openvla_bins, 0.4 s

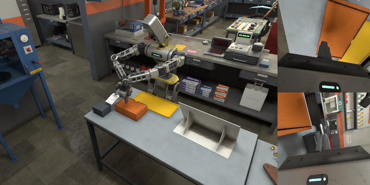R -203 18 1682, -35 60 -72, -5 -78 -62, 0. L -101 77 1556, 3 83 56, 60 -46 65, 0. Base. Camera 1883, -3 -83 -56

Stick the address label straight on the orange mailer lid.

196 132 117 130 130 127 0 128 128 128 128 128 128 0 128 128 128
